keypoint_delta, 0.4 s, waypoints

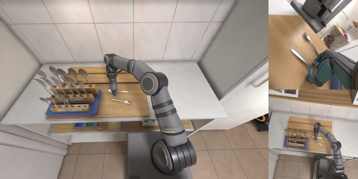R -124 578 416, -3 99 14, 1 14 -99, 7, tips 15 25 91, 15 53 92, 5 37 62. Base. Head -2 53. Camera 595, 0 80 60, 100 0 0

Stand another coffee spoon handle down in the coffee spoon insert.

R501508497500501493501499507t500505500i501493500m500500500 B500500500
